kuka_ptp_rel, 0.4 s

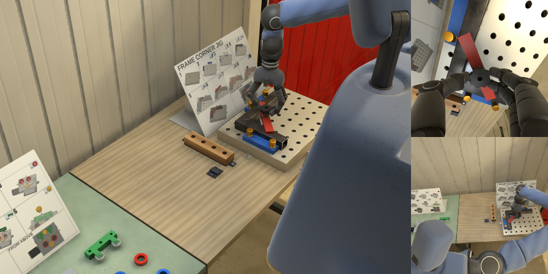R joints 105 71 -120 114 -73 -2 -68, 612 -509 136, 0 1 -100, -94 -34 0, 36, tips 0 -31 176, 15 29 178, -15 27 178. Torso joints 818. Base. Camera -215 821 1238, 50 -60 -63, -76 -64 0

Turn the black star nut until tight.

PTP_REL {A1 -3.13, A2 0.38, A3 2.95, A4 -0.22, A5 -0.28, A6 -1.02, A7 40.67}
GRIP(22.0)
SET_torso({t1 8.0})
